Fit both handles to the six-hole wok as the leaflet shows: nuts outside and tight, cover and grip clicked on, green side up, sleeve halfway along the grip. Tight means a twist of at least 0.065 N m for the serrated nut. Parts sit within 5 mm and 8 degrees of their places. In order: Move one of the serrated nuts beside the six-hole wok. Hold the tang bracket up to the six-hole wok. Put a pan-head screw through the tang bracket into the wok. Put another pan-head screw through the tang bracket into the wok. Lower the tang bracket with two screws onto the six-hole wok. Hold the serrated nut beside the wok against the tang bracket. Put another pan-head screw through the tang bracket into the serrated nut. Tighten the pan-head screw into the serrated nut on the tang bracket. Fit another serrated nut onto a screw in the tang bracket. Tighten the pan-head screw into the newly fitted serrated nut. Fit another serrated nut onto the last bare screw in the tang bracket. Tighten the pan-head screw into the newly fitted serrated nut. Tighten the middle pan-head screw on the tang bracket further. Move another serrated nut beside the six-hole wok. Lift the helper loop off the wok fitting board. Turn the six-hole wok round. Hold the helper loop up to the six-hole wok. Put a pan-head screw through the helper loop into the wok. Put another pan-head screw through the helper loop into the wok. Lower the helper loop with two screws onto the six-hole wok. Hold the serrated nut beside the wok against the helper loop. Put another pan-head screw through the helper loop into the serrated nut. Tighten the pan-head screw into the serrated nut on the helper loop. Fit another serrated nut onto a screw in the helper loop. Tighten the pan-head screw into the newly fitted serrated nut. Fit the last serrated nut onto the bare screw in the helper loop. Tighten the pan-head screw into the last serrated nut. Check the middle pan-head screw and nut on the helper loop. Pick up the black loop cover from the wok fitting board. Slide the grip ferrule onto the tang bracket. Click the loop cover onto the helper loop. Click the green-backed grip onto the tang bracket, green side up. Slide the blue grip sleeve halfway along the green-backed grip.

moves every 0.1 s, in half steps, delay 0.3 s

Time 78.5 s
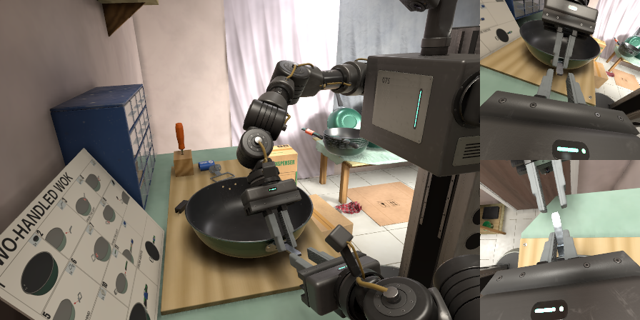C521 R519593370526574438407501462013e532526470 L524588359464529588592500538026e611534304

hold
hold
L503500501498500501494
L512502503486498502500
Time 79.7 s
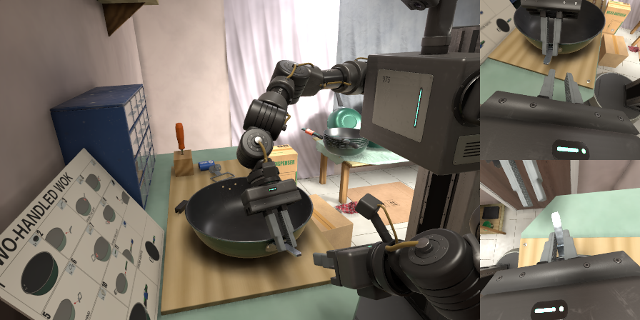C521 R519593370526574438407501462013e532526470 L534589358459554574591519537020e624529302

L531504505461502501500
L528506507461504501500
L526506508462506498500
L524508509463506497500
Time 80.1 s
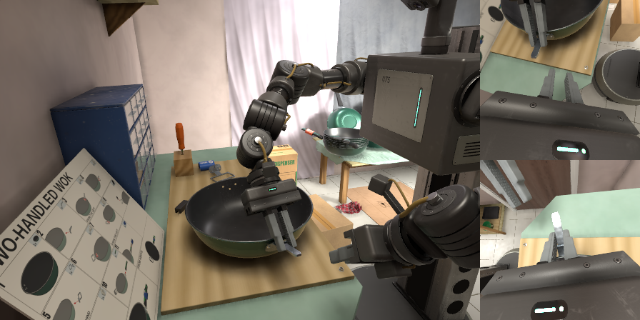C521 R519593370526574438407501462013e532526470 L541590359458571557591530530020e629528301

L520508510464508494500
L517510514465510492500
L514510516467512486500
L512512516468512484500e411444526
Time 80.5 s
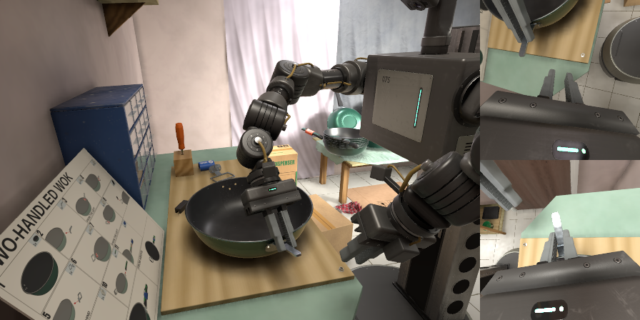C521 R519593370526574438407501462013e532526470 L546591360460584537592536517020e627525302

L510514517466510485500
L507514519465508487500
L505514520464508488500
L501512517469506490500
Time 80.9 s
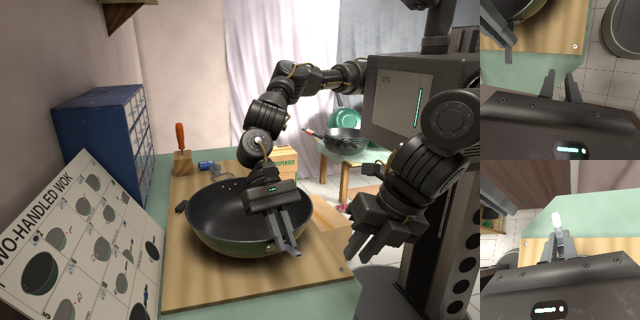C521 R519593370526574438407501462013e532526470 L549593363470593519595531502020e612516305

L500510515474504492500
L500510513480502494500
L499510512480502494500e427466562
L499508512480504494500e429466570
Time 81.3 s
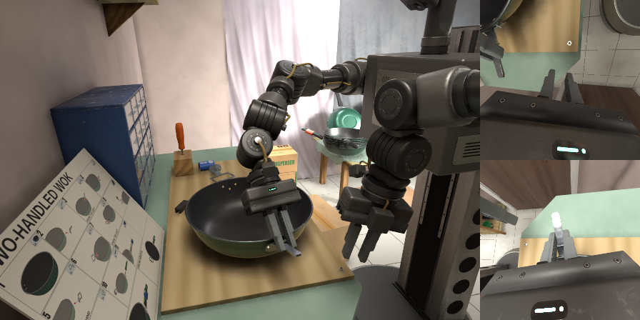C521 R519593370526574438407501462013e532526470 L550596366477597498597523491020e591506316

L498506514480504494500
L500508513481504491500
L500510513479502492500
R500500500 L498512519473504490500e422488602
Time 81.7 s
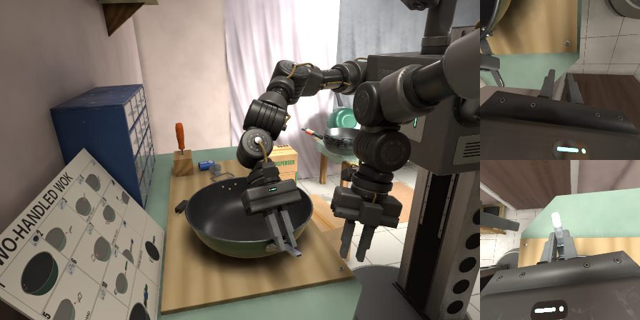C521 R519593370526574438407501462013e532526470 L549598369481597485597517485020e576500328

L498514523465506487500e413482640
L497514526463510491500e417492653
L497514526466512498500e433500650
L498512521474512501500e452504626
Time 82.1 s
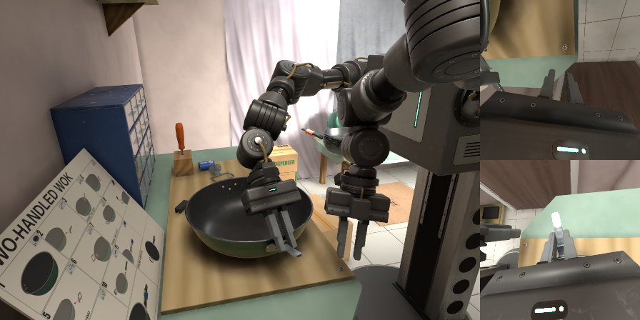C521 R519593370526574438407501462013e532526470 L549600372486594469598508481020e562497344

L500508513482508499500e473502590
hold
L502500504497502499500
L501500502
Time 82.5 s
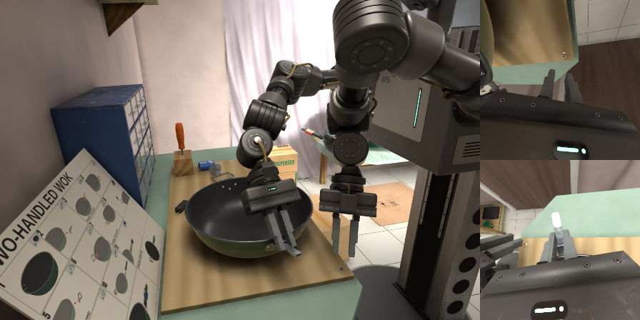C521 R519593370526574438407501462013e532526470 L549603377485585450596501472020e549497374

hold
hold
hold
L500524500
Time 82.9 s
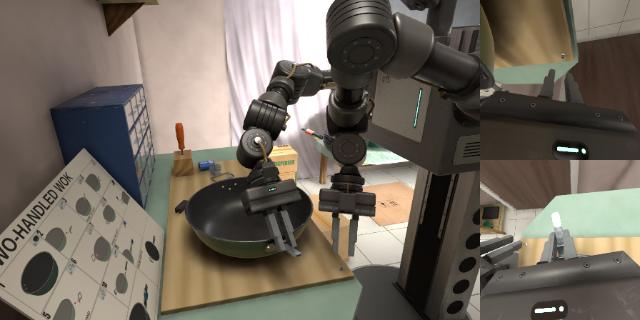C521 R519593370526574438407501462013e532526470 L549603377484584448596500471020e547497380

L501546502
L501548502
L501532502
L500518500
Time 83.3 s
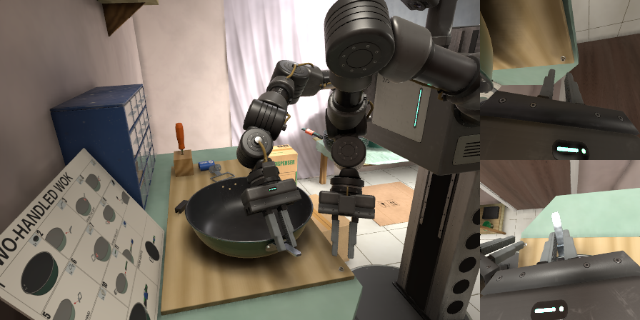C521 R519593370526574438407501462013e532526470 L549606377485584448596500471020e547498380

L502508499
L500502500
hold
hold
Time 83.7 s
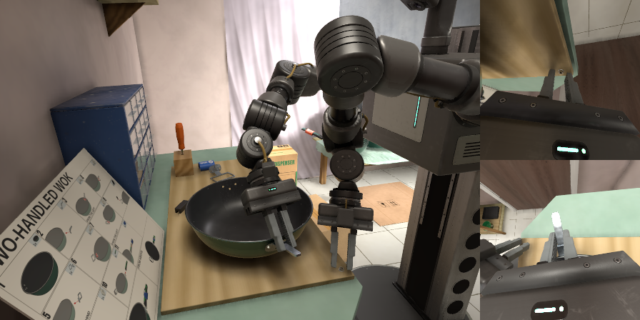C521 R519593370526574438407501462013e532526470 L549613377485584448596500471020e544506381

L501500502500500500480
hold
hold
hold
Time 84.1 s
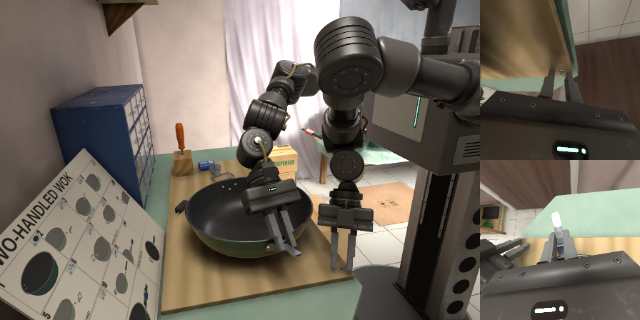C521 R519593370526574438407501462013e532526470 L549613377484584448596500471020e544507381

L500490500502498499500
L499472498508494498500
L500464496517492499500
L501468493525488502500
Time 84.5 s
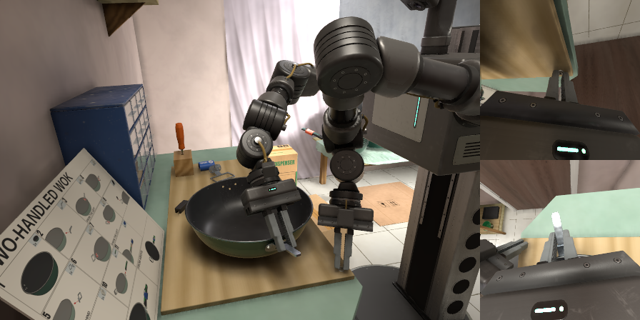C521 R519593370526574438407501462013e532526470 L549613378485584448596500471007e544507381

L499476494533488505500e554460398
L500478496535490510500e563472383
L498478496537494514500e574500360
L497480495538494515500e585518355
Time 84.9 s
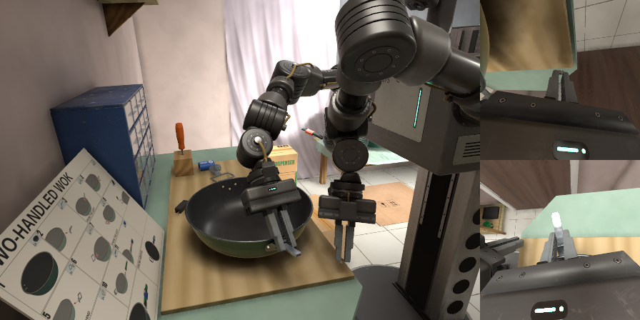C521 R519593370526574438407501462013e532526470 L549606377488590459597503478007e549499370

L494484492540494515500e597532358
L490486493539494513500e602550369
L489490494539494513500
L486494493540494510500
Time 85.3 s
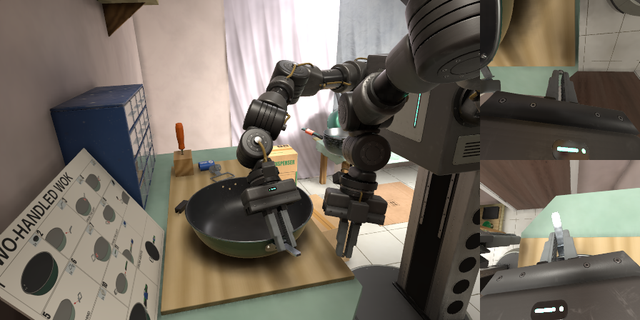C521 R519593370526574438407501462013e532526470 L548602376481597483597517485007e563497343

L481498493538494511500
L477500493537492514500
L475504494534490517500
L472506493533488520500
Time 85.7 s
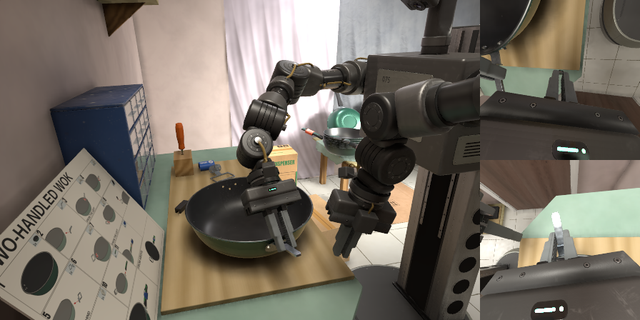C521 R519593370526574438407501462013e532526470 L545600374474596509596527496007e584507319

L472508491534488515500
L472508491535490510500
L470508492536494507500
L469508490539494504500
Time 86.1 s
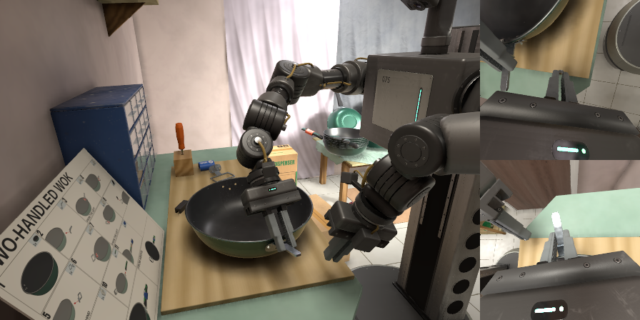C521 R519593370526574438407501462013e532526470 L540601373462588529592537510007e601519308

L469508490540496501500
L471508489539496499500
L470506492538498500500e501518497
L468504493539498499500
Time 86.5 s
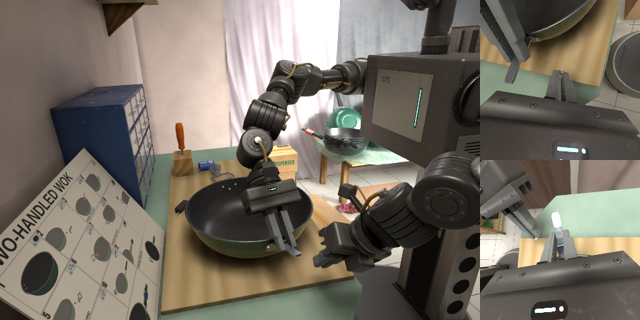C521 R519593370526574438407501462013e532526470 L534603371457576549590535524007e612528304

L468502497539500498500
L472502502539500498500
L473500508540500495500
L474498510540500495500
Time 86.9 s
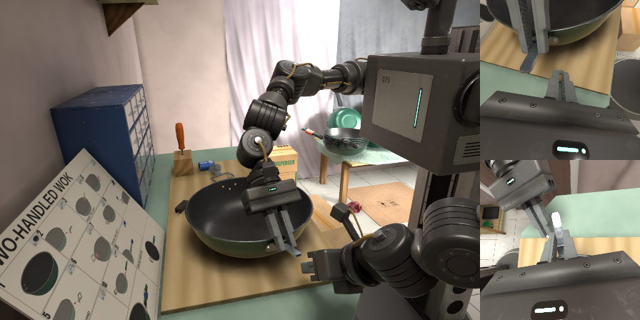C521 R519593370526574438407501462013e532526470 L528604369457561567590526534007e612533304

L473494517538502496500
L470492525537504494500
L470492530532504494500
L476496529524504495500
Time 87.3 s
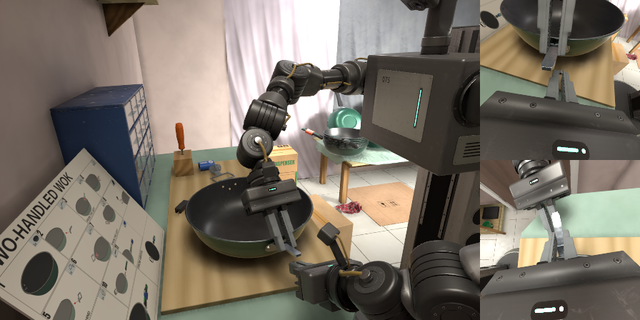C521 R519593370526574438407501462013e532526470 L522604371460542581591512539007e607539305

L484498527515502500500
L488498526
L491498519
hold
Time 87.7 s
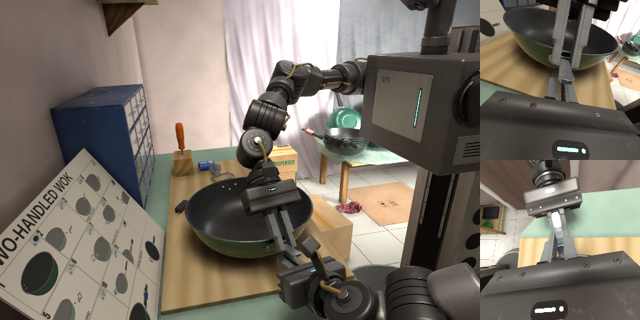C521 R519593370526574438407501462013e532526470 L517603376464526590593501537007e600546308

hold
hold
L500498500
hold
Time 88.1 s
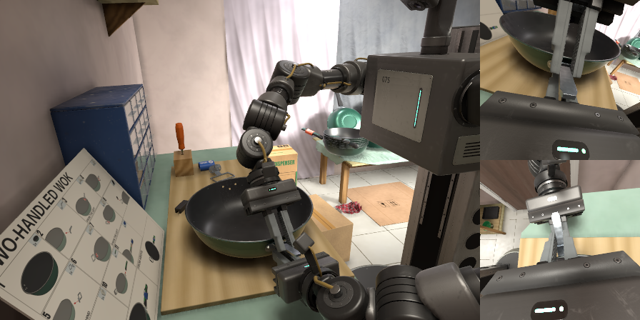C521 R519593370526574438407501462013e532526470 L515603379464525590593501537007e598548309

hold
hold
L499498503
L498498505
L498498505
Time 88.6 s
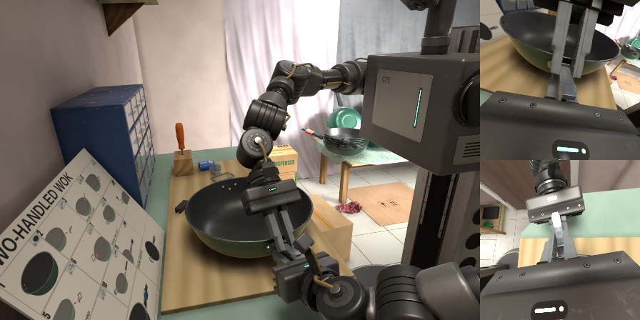C521 R519593370526574438407501462013e532526470 L515603379464525590593501537007e598548309

L498498505
L499498503502500499500
hold
hold
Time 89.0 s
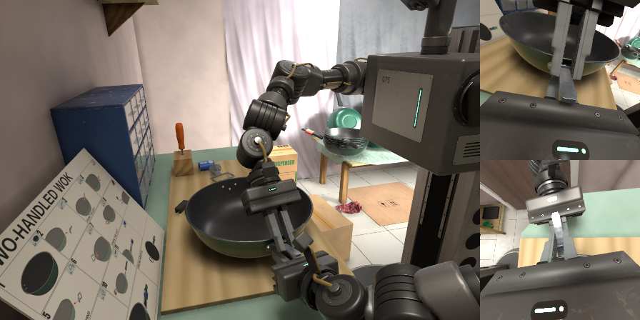C521 R519593370526574438407501462013e532526470 L515602380464525590593501537007e598548309

hold
R502500499498500501511
hold
hold
